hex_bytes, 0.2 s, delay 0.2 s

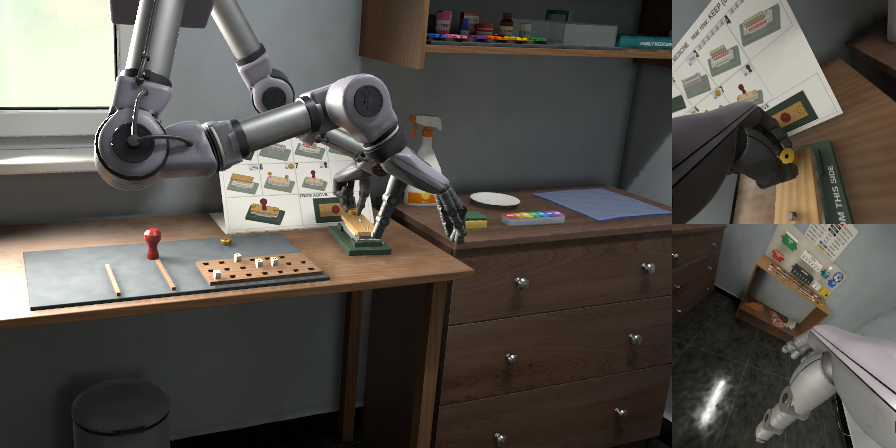R 141 341 1109, 0 100 0, 99 0 15, 96, tips 15 -12 123, 26 105 124, 5 106 125, -16 106 122, -40 102 103. L 77 537 1925, 0 100 0, 59 0 -81, 20, tips 15 -28 125, 22 -65 126, 5 -62 126, -11 -40 66, -27 -38 60. Base. Camera 1413, 2 29 96, 100 -6 0

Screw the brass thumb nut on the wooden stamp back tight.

80080080080080080000080080080080080080080080080080080080080080080080080B7FC7F2806D17F7680080080080080E80180081B7F47FF7FF7E38008007EE800800800
